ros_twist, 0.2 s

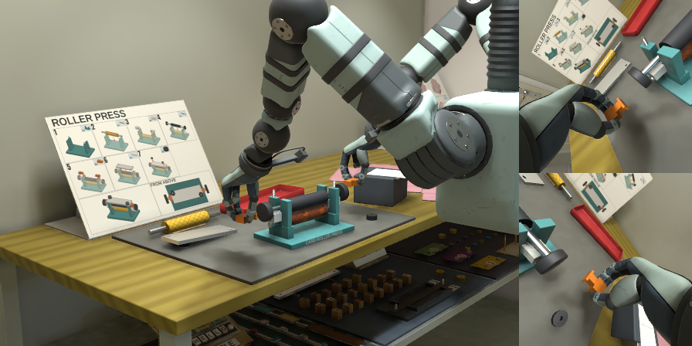R 493 -196 98, 0 0 -100, 100 -5 0, 19, tips 13 24 104, 20 56 105, 5 56 105, -8 36 47. L 493 202 96, -1 0 -100, -100 6 1, 20, tips 13 -23 104, 20 -56 105, 6 -56 105, -9 -36 47. Base. Camera -460 1219 493, 65 -73 -22, -75 -66 -2

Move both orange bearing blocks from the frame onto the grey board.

right_twist: {linear: {x: 0.008, y: -0.053, z: -0.152}, angular: {x: -0.01, y: 0.00, z: 0.04}}
right_gripper: {position: 0.004}
right_thumb: {thumb_x: 0.000, thumb_y: 0.000, thumb_z: 0.000}
right_index: {index_x: 0.000, index_y: 0.000, index_z: 0.000}
right_middle: {middle_x: 0.000, middle_y: 0.000, middle_z: 0.000}
right_ring: {ring_x: 0.000, ring_y: 0.000, ring_z: 0.000}
left_twist: {linear: {x: -0.002, y: 0.050, z: -0.153}, angular: {x: 0.02, y: -0.02, z: 0.07}}
left_gripper: {position: 0.005}
left_thumb: {thumb_x: 0.000, thumb_y: 0.000, thumb_z: 0.000}
left_index: {index_x: 0.000, index_y: 0.000, index_z: 0.000}
left_middle: {middle_x: 0.000, middle_y: 0.000, middle_z: 0.000}
left_ring: {ring_x: 0.000, ring_y: 0.000, ring_z: 0.000}
cmd_vel: {linear: {x: 0.000, y: 0.000}, angular: {z: 0.00}}
